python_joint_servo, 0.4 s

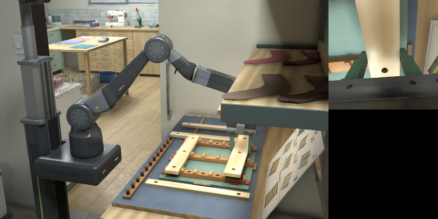R joints -7 56 51 0 73 -81, 724 21 76, 0 1 -100, 100 -3 0, 57. Torso joints 444. Base. Camera 858 -1387 685, -29 91 -30, 96 30 -2
arm.servo_j([-0.129, 0.982, 0.887, 0.006, 1.273, -1.414])
arm.gripper.move(0.057)
torso.move(0.444)
base.move(0.000, 0.000, 0.000)

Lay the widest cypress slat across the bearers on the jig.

arm.servo_j([-0.125, 0.984, 0.883, -0.001, 1.274, -1.435])
arm.gripper.move(0.047)
